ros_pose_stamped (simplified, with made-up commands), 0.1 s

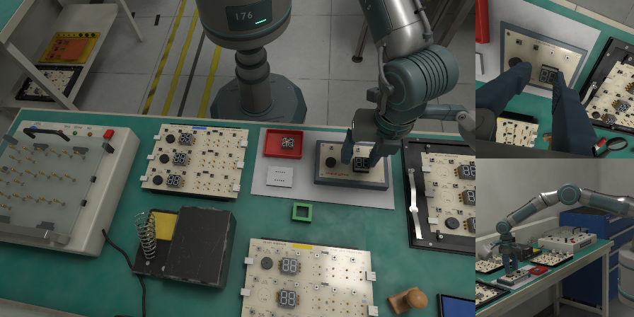R 743 171 68, 0 -1 -100, 30 95 0, 41. Camera 1005 -79 670, -47 -5 -88, 15 98 -13
pose: {position: {x: 0.7434, y: 0.1714, z: 0.0680}, orientation: {x: 0.152, y: 0.988, z: -0.003, w: 0.002}}
gripper: {position: 0.0407}

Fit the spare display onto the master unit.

pose: {position: {x: 0.7402, y: 0.1579, z: 0.0675}, orientation: {x: 0.152, y: 0.988, z: -0.002, w: 0.002}}
